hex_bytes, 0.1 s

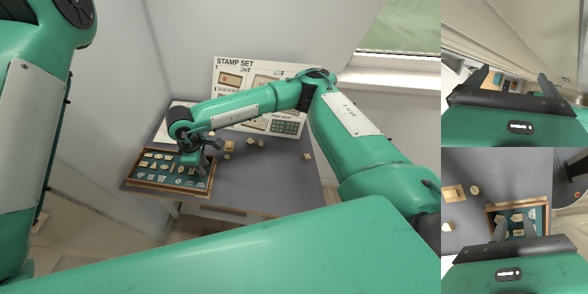R -63 485 287, 18 98 -3, -12 -1 -99, 35. L -328 -218 40, -66 52 -54, 1 72 70, 110. Base. Head -12 52. Camera 549, 0 79 61, 100 0 0

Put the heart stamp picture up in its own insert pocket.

80E7577FF8357D86BDAED800800800800800800000800800800800800
